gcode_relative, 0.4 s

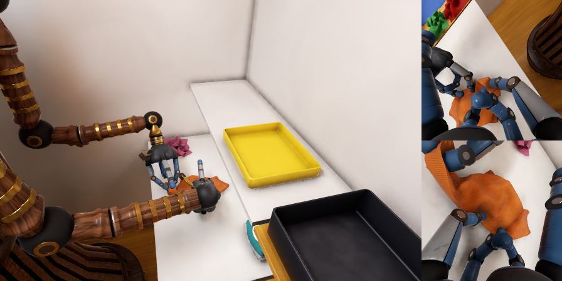R 614 -20 818, 16 63 -76, 97 -25 -1, 39, tips 0 -29 180, 146 0 158, 1 29 180, 26 0 113. L 485 36 869, 3 -64 -76, -100 -4 0, 1, tips 0 6 176, 139 0 161, 1 -15 181, 26 0 113. Camera 395 -660 1615, 30 75 -59, 94 -35 3

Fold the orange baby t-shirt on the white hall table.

T1 G91 G1 X0.0 Y0.0 Z0.0 A0.0 B0.0 C0.0 S27.0
T1 M100 (middle) 0.1 -8.2 0.1
T2 G91 G1 X0.0 Y0.0 Z0.0 A0.0 B0.0 C0.0 S0.0
